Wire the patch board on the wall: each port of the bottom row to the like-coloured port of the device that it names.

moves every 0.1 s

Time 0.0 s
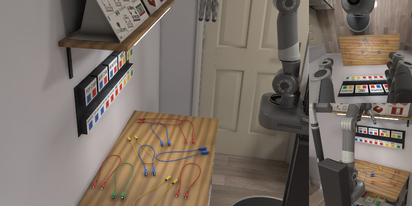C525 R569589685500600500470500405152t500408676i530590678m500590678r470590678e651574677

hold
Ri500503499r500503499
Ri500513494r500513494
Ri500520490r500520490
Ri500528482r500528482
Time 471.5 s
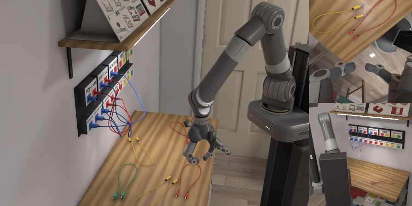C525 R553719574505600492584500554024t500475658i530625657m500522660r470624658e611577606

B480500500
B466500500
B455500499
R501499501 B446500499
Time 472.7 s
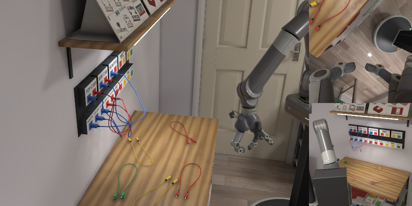C525 R604718595505600492584500554024t500475658i530625657m500522660r470624658e662577627

B499500493
B501500483
B500500471
B500500460
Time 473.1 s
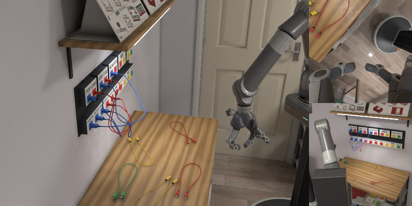C525 R600718602504600492587500549024t500475658i530625657m500522660r470624658e660577629

R499500501 B500500449
B500500441
B500500434
B500500429
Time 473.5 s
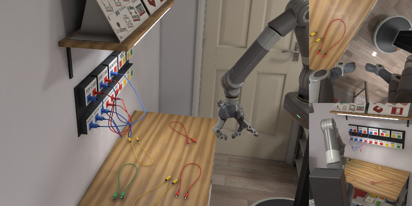C525 R589718624503600491595500532024t500475658i530625657m500522660r470624658e654577638

R500500501 B500500425
B500500423
B500500424
B500500426
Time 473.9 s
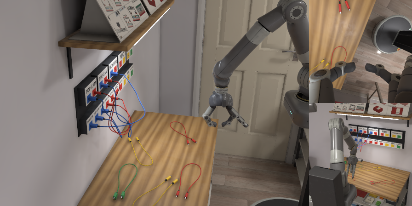C525 R583719653501600491600500509024t500475658i530625657m500522660r470624658e649577652

B500500430
B500500435
B500500443
B500500452
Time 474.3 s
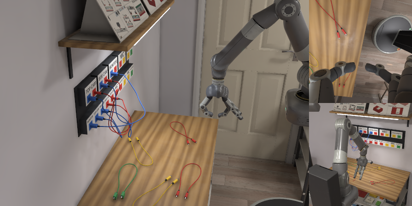C525 R582719677499600491599500490024t500475658i530625657m500522660r470624658e648577664

B500500462
R500500499 B500500473
B500500484
R500499498 B502500495
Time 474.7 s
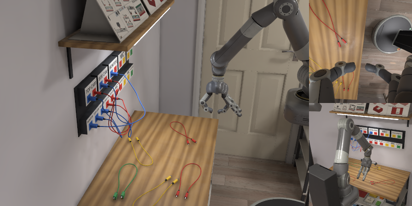C525 R584719686498600491598500482024t500475658i530625657m500522660r470624658e648577670

B511500500
B526500501
B540500501
B550500501
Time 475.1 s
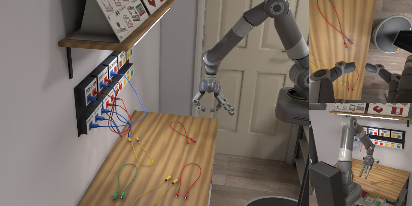C525 R571718690498600491598500483024t500475658i530625657m500522660r470624658e639577673

B556500500
B558500500
B555500500
B547500500
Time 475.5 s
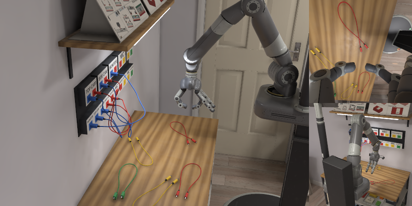C525 R548719699499600491598500483024t500475658i530625657m500522660r470624658e616577682

B536500500
B522500500
hold
hold
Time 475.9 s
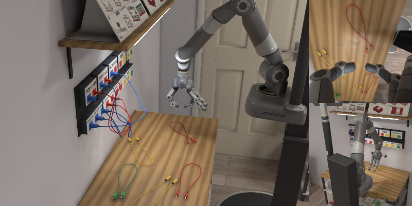C525 R541718702499600491598500483024t500475658i530625657m500522660r470624658e605577686

R503503498500500500500 B500500500
R503510497500499498500
R507523494500498496500
R514534490500498495500
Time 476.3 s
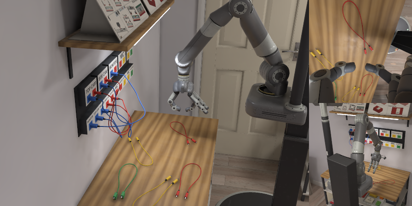C525 R544725700503600491599496484024t500475658i530625657m500522660r470624658e602579685

R518543487500497494500e471521488
R516547488500497494500e468525486
R513545490501498495500e470525492
R510538493500498497500
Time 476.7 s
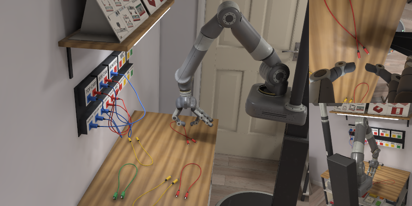C525 R550745695512599492598487488024t500475658i530625657m500522660r470624658e589589681

R506530497500499498500
R502523499
R500514499
R501506500
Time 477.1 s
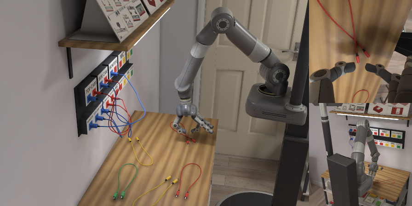C525 R551754694513599492598486489024t500475658i530625657m500522660r470624658e582596682

hold
R500500500
hold
hold
hold
